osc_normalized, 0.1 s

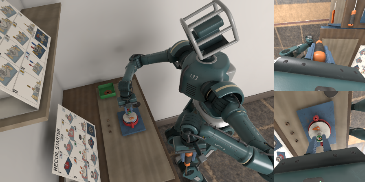R 456 -89 113, 1 0 -100, -100 -1 -1, 20. L 295 390 283, -1 4 -100, 98 -20 -2, 29. Base. Camera 523 754 1030, -12 -74 -67, -97 24 -10

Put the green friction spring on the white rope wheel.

[0.000, 0.000, -0.028, 0.000, 0.000, 0.000, 0.74, 0.000, 0.000, 0.000, 0.000, 0.000, 0.000, 0.99, 0.000, 0.000, 0.000]
